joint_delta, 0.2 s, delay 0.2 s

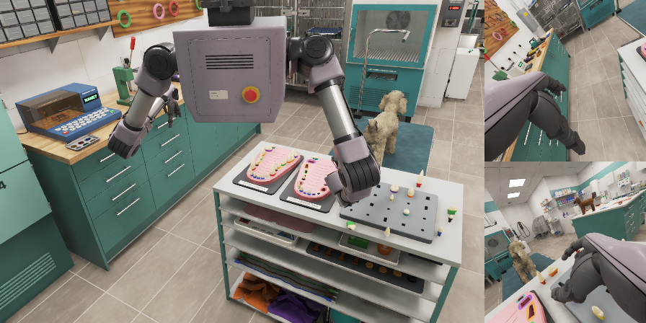R joints -42 21 87 -96 -43 -159, 272 -438 153, 87 -3 -49, 6 -98 18, 39, tips 15 10 124, 24 83 126, 5 43 74, -11 40 66, -27 38 59. L joints -7 35 124 26 -76 19, 444 380 297, 0 0 -100, -100 0 0, 96, tips 15 12 123, 26 -105 124, 5 -106 125, -16 -106 122, -40 -102 103. Torso joints 702. Base. Camera -934 -153 922, 84 14 -52, 13 -99 -5

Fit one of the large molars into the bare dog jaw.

R501498500499502499501t500500500i500500500m500500500r500500500l500500500 L502502499501499499500 B459410554
